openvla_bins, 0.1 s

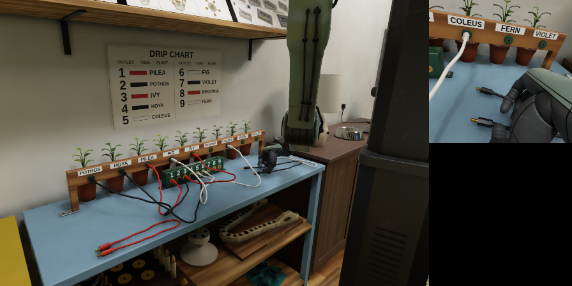R 220 128 1246, -42 88 22, -20 -33 92, 11, tips 22 35 129, 24 77 130, 8 52 89, -13 48 80. Base. Camera 1263, 1 -96 -28

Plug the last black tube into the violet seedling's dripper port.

127 112 126 128 130 129 24 128 128 128 128 128 128 128 128 128 128 128 128 128 128 128
